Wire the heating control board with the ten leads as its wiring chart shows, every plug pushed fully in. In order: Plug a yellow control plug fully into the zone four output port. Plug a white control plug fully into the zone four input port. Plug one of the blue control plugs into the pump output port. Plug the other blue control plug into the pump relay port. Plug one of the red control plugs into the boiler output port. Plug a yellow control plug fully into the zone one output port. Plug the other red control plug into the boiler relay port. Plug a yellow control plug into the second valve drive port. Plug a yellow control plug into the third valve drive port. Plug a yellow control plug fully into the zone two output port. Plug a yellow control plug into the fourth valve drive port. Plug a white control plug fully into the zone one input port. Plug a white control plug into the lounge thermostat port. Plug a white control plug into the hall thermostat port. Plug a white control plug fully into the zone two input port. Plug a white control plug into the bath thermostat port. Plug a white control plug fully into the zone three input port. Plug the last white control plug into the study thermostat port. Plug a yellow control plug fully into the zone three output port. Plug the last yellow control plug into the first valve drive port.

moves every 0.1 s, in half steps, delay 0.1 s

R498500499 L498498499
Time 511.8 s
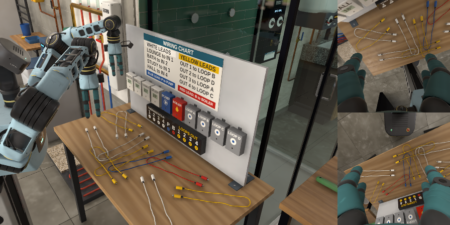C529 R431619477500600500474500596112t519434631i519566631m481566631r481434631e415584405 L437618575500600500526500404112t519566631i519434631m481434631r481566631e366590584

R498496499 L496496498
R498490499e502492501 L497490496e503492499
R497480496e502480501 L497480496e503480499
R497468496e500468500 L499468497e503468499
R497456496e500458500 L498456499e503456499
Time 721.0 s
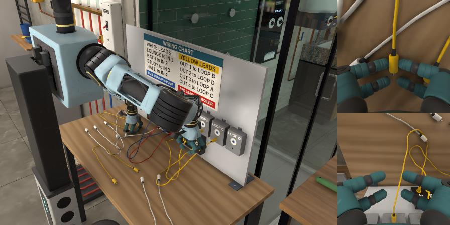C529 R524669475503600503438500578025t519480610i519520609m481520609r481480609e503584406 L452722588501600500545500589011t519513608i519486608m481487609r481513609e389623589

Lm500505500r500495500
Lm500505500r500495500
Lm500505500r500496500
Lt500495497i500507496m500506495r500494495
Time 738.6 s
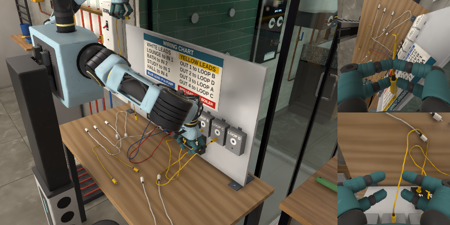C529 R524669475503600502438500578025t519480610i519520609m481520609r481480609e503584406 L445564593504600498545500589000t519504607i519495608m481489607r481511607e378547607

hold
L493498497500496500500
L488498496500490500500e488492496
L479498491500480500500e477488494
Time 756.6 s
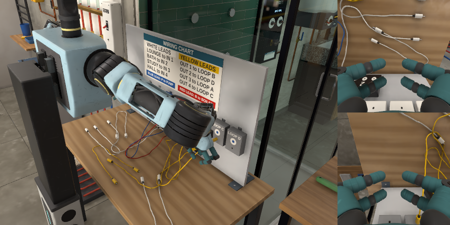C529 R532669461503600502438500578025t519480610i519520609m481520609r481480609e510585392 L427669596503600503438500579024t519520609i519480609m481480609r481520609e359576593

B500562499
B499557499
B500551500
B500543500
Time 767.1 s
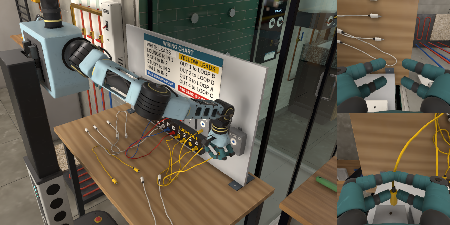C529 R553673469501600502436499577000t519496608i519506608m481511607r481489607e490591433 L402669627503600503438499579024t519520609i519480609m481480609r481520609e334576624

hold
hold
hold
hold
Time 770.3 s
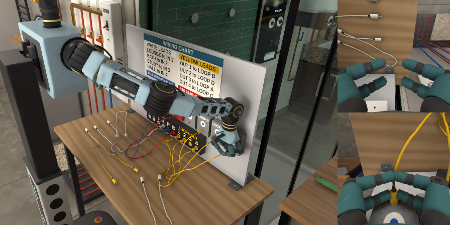C529 R562674476500600500437500578000t519496608i519506608m481511607r481489607e495596447 L402669627503600503438500579024t519520609i519480609m481480609r481520609e334576625

R492498497
hold
hold
hold
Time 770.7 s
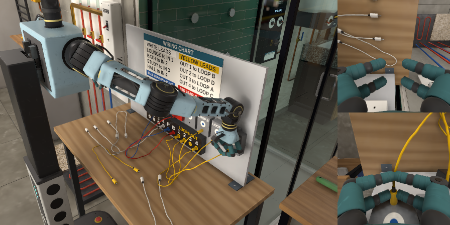C529 R562674476501600500437500578000t519496608i519506608m481511607r481489608e495596445 L403669627503600503438499579024t519520609i519480609m481480609r481520609e334576624

hold
Rt500510491i500484485m500484487r500516487
Rt500500496i500495493m500493494r500507494
Rt500489500i500508500m500504500r500496500
Rt500486501i500514501m500509501r500492501
Rt500486502i500515502m500510501r500492501
R497498498t500493501i500509501m500507501r500493501
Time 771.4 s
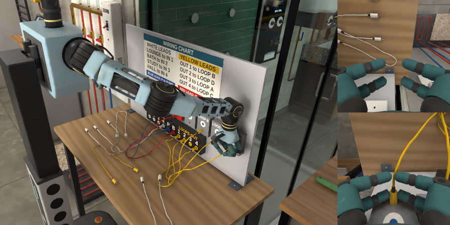C529 R561674476500600500437500578009t519487608i519512608m481514608r481485608e494595445 L402669627503600503438500579024t519520609i519480609m481480609r481520609e334576624

Rm500503501r500497501
Rm500500501
Rr500501500
Rm500499500
R497494498 L501500496500504500500
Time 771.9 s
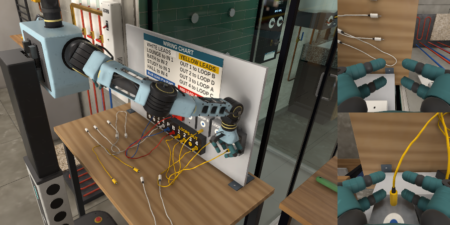C529 R561674476500600500437500578025t519480609i519521609m481520609r481479609e494595445 L402669627503600503438500579024t519520609i519480609m481480609r481520609e334576624

R492486494501502498500 L505500491500510500500
R480474489502502497500 L513504480500524500500
R462460483505500494500 L525506469502540501500
R432460487 L537508453502558501500
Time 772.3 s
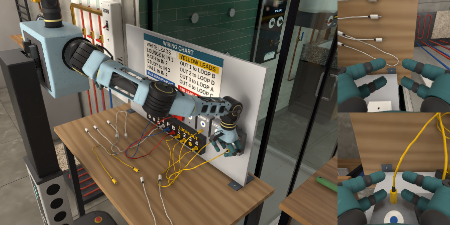C529 R560672475502600501438500578025t519480609i519521609m481520609r481480609e494594443 L404669626503600503444499583024t519520609i519480609m481480609r481520609e335576625

R392474501504500498500 L546510442500574503500
R362490523 L552512434500584503500
R346500546 L556514429500590503500
R342502564 L559516429500592503500e592504516
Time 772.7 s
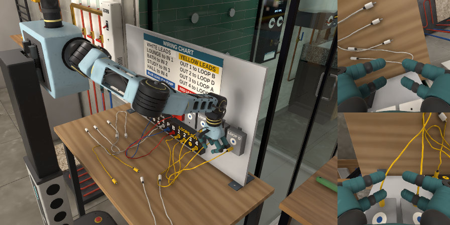C529 R544668476505600502438501578025t519480609i519521609m481520609r481480609e488587429 L411671617502600502481498598024t519520609i519480609m481480609r481520609e343577628

R343502572 L559514429500592503500e595504512
R353502573 L557514431502590501500e597504506
R365502567 L556514429502590501500e597504500
R388500554 L557514428500590503500
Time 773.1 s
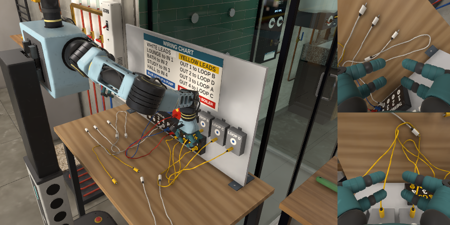C529 R521669487504600502438501578025t519480609i519521609m481520609r481480609e485582424 L421673606501600502531498595024t519520609i519480609m481480609r481520609e358578630

R418500539 L557512428500592503500
R447500525 L557514428499592502500
L557514428499590502500
L557524428499590502500
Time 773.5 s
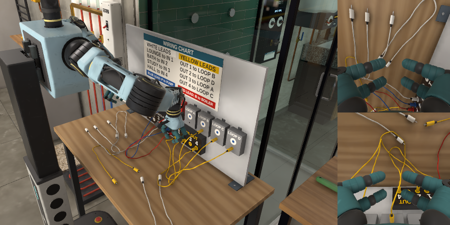C529 R508669493504600503438500578025t519480609i519521609m481520609r481480609e485584424 L430676594500600502574499568024t519520609i519480609m481480609r481520609e374579629

L557542431502588501500
L547576440502576501500
L532614459500552500500e573566450
L516638477500530500500e553580450
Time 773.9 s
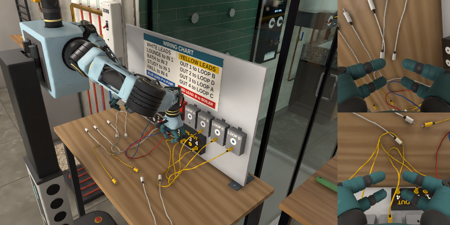C529 R507669493503600503438500578025t519480609i519521609m481520609r481480609e485584424 L439684584499600502596501528024t519520609i519480609m481480609r481520609e389583623

L505640491500512497500
L498620499e508584461
L494588501e495570471
L493556502e489548481
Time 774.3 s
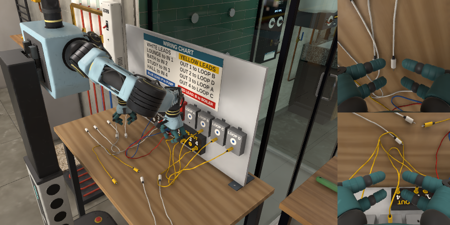C529 R507669493503600503438500578025t519480609i519521609m481520609r481480609e485584424 L441705582499600502598501519024t519520609i519480609m481480609r481520609e397596615

hold
L496512502
hold
hold
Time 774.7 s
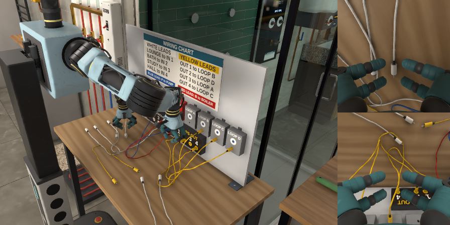C529 R507669493503600503438499578025t519480609i519521609m481520609r481480609e485584424 L441710582500600502598500519024t519520609i519480609m481480609r481520609e395602613

hold
L496508502
L498518503
L498536503
L498548503
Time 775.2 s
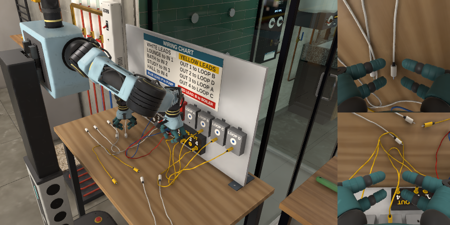C529 R507669493503600503438499578025t519480609i519521609m481520609r481480609e485584424 L441712582500600502598500519024t519520609i519480609m481480609r481520609e395603612

L498552503
L498548503
L497536500
L497524500
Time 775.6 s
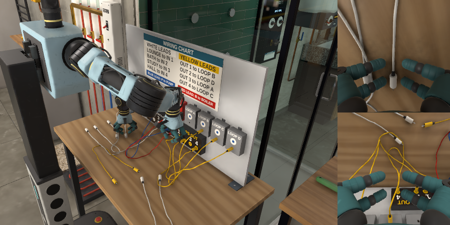C529 R507669493503600503438499578025t519480609i519521609m481520609r481480609e485584424 L441720582499600502598500519024t519520609i519480609m481480609r481520609e396608608

L497514500
hold
hold
hold
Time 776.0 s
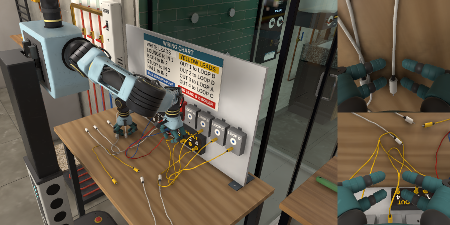C529 R507669493503600503438499578025t519480609i519521609m481520609r481480609e485584424 L441722582500600502598500520024t519520609i519480609m481480608r481520608e396610607

Lt500495500i500505500m500504501r500496501
hold
Lt500495500m500504501r500496501
Lt500495500i500505500m500504501r500496501
Lt500495500m500504501r500496501
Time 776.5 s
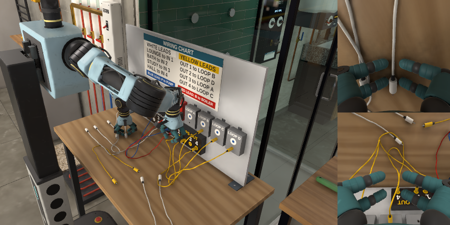C529 R507669493503600503438499578025t519480609i519521609m481520609r481480609e485584424 L441722582500600502598500520014t519515609i519484609m481484608r481516608e396610607

Lt500495500i500504500m500504501r500496501
Lt500495501i500504501m500499501r500501501
Lt500495501i500504501
Lt500495500i500505500
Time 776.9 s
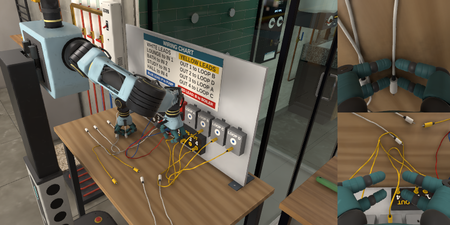C529 R507669493503600503438499578025t519480609i519521609m481520609r481480609e485584424 L441722582500600502598500520004t519509609i519489609m481487608r481514608e396610607

Lt500495500i500505500
Lt500495500i500505500
Lt500498498i500504498m500503499r500497499
Lt500493494i500512491m500512493r500488493
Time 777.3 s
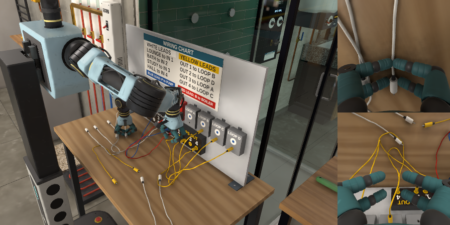C529 R507669493503600503438499578025t519480609i519521609m481520609r481480609e485584424 L441722582500600502598500520000t519505610i519491610m481486609r481514609e396610607

Lt500488488i500518483m500518485r500482485
Lt500487488i500520481m500519484r500481484
L497502500
Li500518483
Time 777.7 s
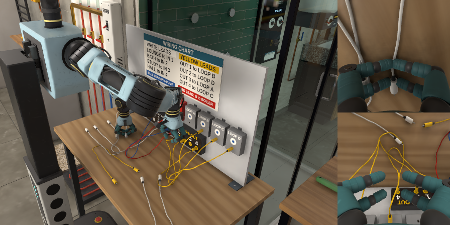C529 R507669493503600503438499578025t519480609i519521609m481520609r481480609e485584424 L441722582500600502598500520000t519504608i519493608m481488607r481511607e396610607

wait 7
L497490500500498500500
L494474501497498500500
L493444502494496498500
L490414503491494498500m500517485r500483485
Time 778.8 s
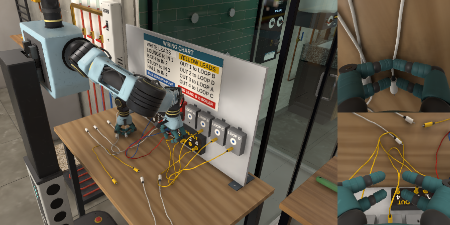C529 R508669493503600503438499578025t519480609i519521609m481520609r481480609e485584424 L441720582500600501598500520000t519504608i519493608m481489607r481511607e396609607

L490380503491492498500e472424564
L488354503493490499500e465410567
L489336501494488501500e463402563
L487328500496486502500
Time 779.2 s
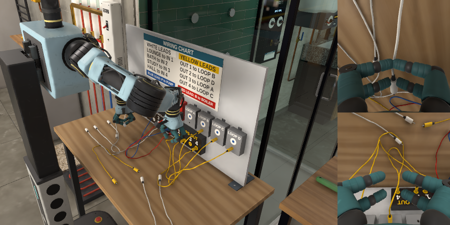C529 R507669493503600503438499578025t519480609i519521609m481520609r481480609e485584424 L440701583502600497597499525000t519504608i519493608m481489607r481511607e392599617

L488324498499484502500
L487324497499484502500
L487324497499484502500
L486324499499484502500e457416522
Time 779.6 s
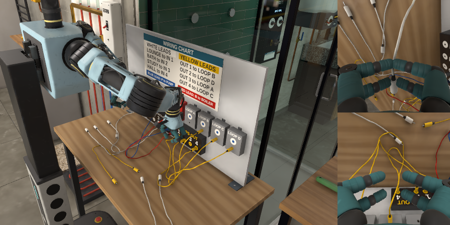C529 R507669493503600503438499578025t519480609i519521609m481520609r481480609e485584424 L438674583503600497594499533000t519504608i519493608m481489607r481511607e384584625

Re500502500 L486324499500484503500e460416515
L486324499500482503500e465418508
L486324499499482504500e466420504
L485324496498482503500
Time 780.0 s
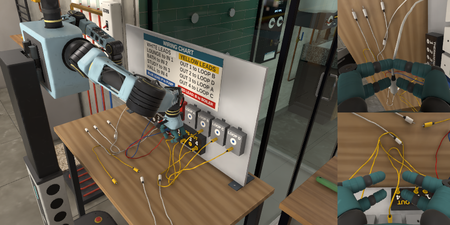C529 R507669493503600503438499578025t519480609i519521609m481520609r481480609e485584424 L437646583503600497591498542000t519504608i519493608m481489607r481511607e377571628

L485324496498482503500
L487324497499482502500
L487324497500482503500e480432489
L490326497500482503500e487430484
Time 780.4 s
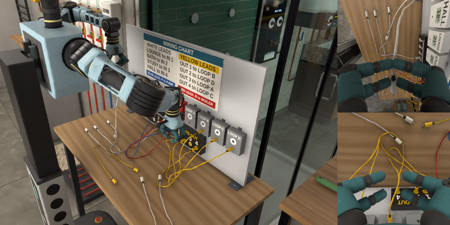C529 R507669493503600503438499578025t519480609i519521609m481520609r481480609e485584424 L435618582503600497586499551000t519504608i519493608m481489607r481511607e371560628

L491338495500482503500e494434482
L494352495499484502500e499442482
L494376498499488502500e504454482
L494398498499492502500e505462484
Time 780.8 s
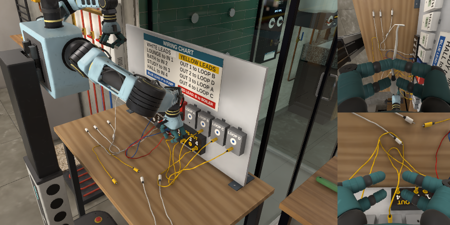C529 R507669493503600503438499578025t519480609i519521609m481520609r481480609e485584424 L434593582503600497581499559000t519504608i519493608m481489607r481511607e369549626

L496418499499494502500e507468485
L496428499
L496432499500496500500
L496430499
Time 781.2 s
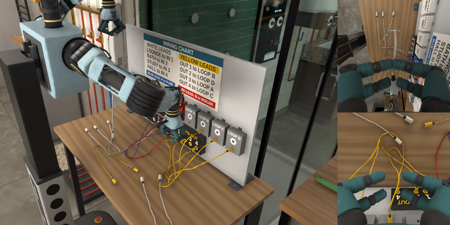C529 R507669493503600503438500578025t519480609i519521609m481520609r481480609e485584424 L434579582503600497579500562000t519504608i519493608m481489607r481511607e369544623

L497426498
L497428498500498500500
L497440498
L496458499
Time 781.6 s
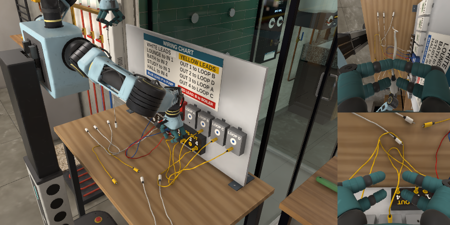C529 R507669493503600503438500578025t519480609i519521609m481520609r481480609e485584424 L434568582503600497578500563000t519504608i519493608m481489607r481511607e371540621

L496476499
hold
hold
hold
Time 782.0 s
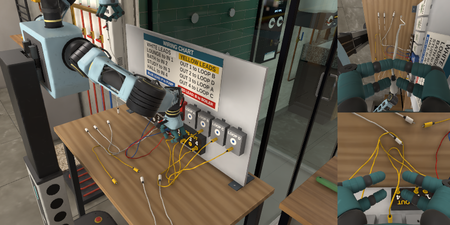C529 R507669493503600503438499578025t519480609i519521609m481520609r481480609e485584424 L434564582503600497578500563000t519504608i519493608m481489607r481511607e372538620

hold
hold
hold
hold
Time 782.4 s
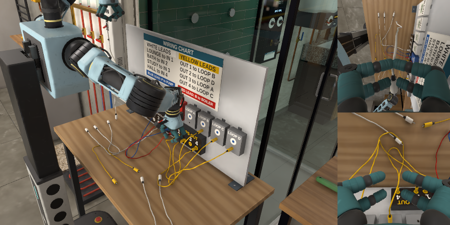C529 R507669493503600503438499578025t519480609i519521609m481520609r481480609e485584424 L434564582503600497578500563000t519504608i519493608m481489607r481511607e372538620

hold
hold
hold
hold
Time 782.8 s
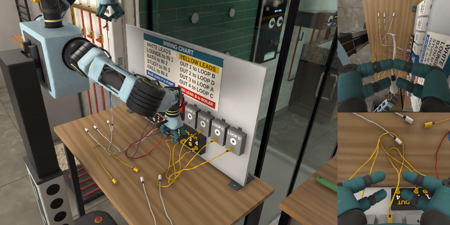C529 R507669493503600503438499578025t519480609i519521609m481520609r481480609e485584424 L434564582503600497578500563000t519504608i519493608m481489607r481511607e372538620

hold
hold
hold
hold
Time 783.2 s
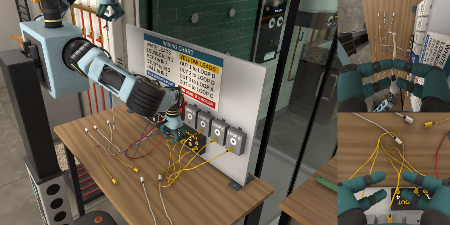C529 R507669493503600503438499578025t519480609i519521609m481520609r481480609e485584424 L434564582503600497578500563000t519504608i519493608m481489607r481511607e372538620

hold
hold
hold
hold
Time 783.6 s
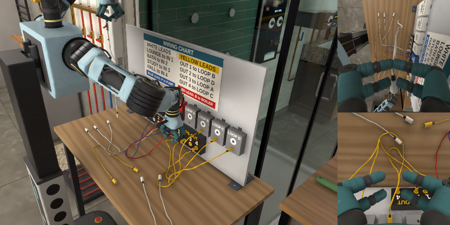C529 R507669493503600503438499578025t519480609i519521609m481520609r481480609e485584424 L434564582503600497578500563000t519504608i519493608m481489607r481511607e372538620

hold
hold
hold
hold
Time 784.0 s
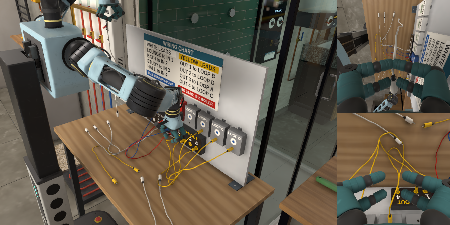C529 R507669493503600503438499578025t519480609i519521609m481520609r481480609e485584424 L434564582503600497578500563000t519504608i519493608m481489607r481511607e372538620

hold
L496500499
hold
hold
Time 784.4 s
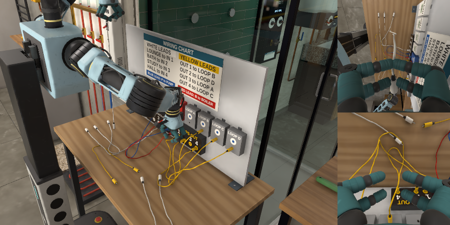C529 R507669493503600503438499578025t519480609i519521609m481520609r481480609e485584424 L434564582503600497578500563000t519504608i519493608m481489607r481511607e372538620

hold
hold
hold
hold
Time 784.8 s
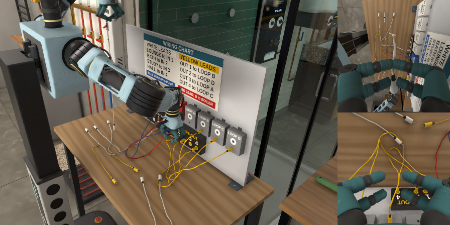C529 R507669493503600503438500578025t519480609i519521609m481520609r481480609e485584424 L434564582503600497578500563000t519504608i519493608m481489607r481511607e372538620

hold
hold
hold
hold
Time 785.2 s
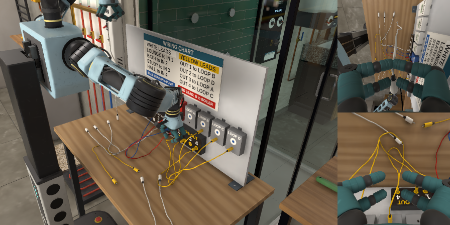C529 R507669493503600503438499578025t519480609i519521609m481520609r481480609e485584424 L434564582503600497578500563000t519504608i519494608m481489607r481511607e372538620

hold
hold
hold
hold
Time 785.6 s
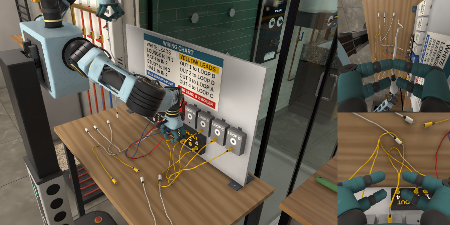C529 R507669493503600503438499578025t519480609i519521609m481520609r481480609e485584424 L434564582503600497578500563000t519504608i519494608m481489607r481511607e372538620

hold
hold
hold
hold
